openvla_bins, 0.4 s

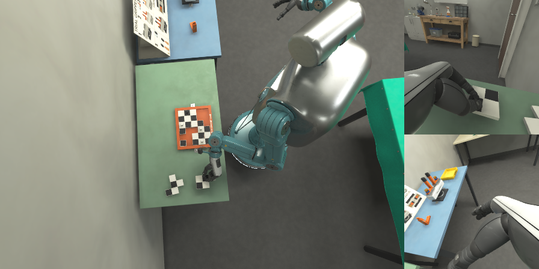R 382 -628 1318, -77 34 54, 1 -84 55, 96, tips 15 -12 123, 21 106 124, 4 106 125. L 19 219 1316, -53 58 62, -62 -76 18, 1, tips 15 -35 124, 16 -58 126, 7 -45 64. Base. Camera 1399, -1 -22 -98

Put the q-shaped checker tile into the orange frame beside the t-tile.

128 128 128 128 128 128 255 128 128 128 128 128 128 128 128 128 128 88 129 128 136 177 0 128 129 128 128 127 128 128 129 129 128 128 128
